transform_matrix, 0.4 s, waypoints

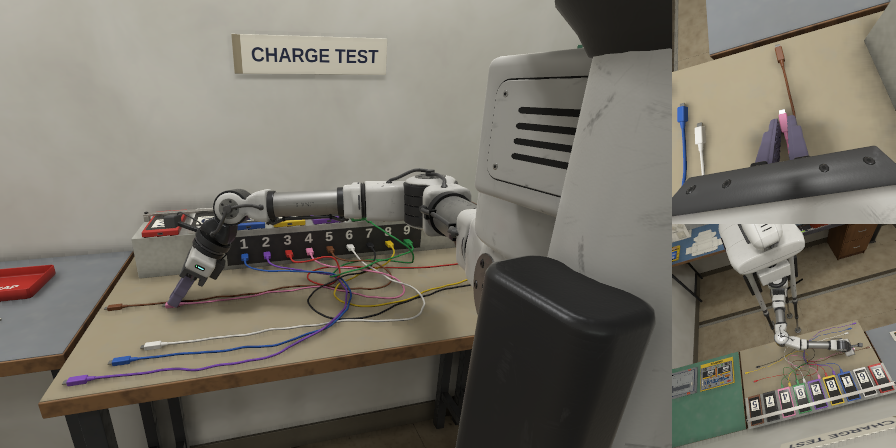R 789 312 20, 11 57 -81, 98 -19 0, 11. Base. Camera 54 271 410, 87 -36 -33, -38 -92 0
matrix: 0.149 0.983 0.110 0.789 0.799 -0.186 0.573 0.312 0.583 0.003 -0.812 0.020; gripper: 0.011
base: 0.000 0.000 0.000

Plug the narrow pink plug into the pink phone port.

matrix: 0.156 0.981 0.115 0.789 0.798 -0.194 0.571 0.310 0.583 0.003 -0.813 0.036; gripper: 0.000
